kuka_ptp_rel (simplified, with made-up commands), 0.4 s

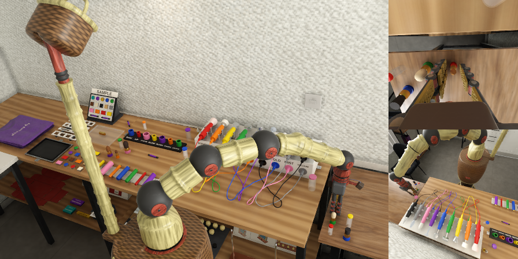R joints 43 64 18 43 0 55 -134, 608 -544 -19, -1 0 -100, 100 2 -1, 31. Torso joints 246. Base. Camera -702 -671 1319, 70 44 -57, 46 -88 -11

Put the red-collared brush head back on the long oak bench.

PTP_REL {A1 0.02, A2 0.23, A3 -0.20, A4 -0.24, A5 0.01, A6 0.34, A7 -0.03}
GRIP(9.5)
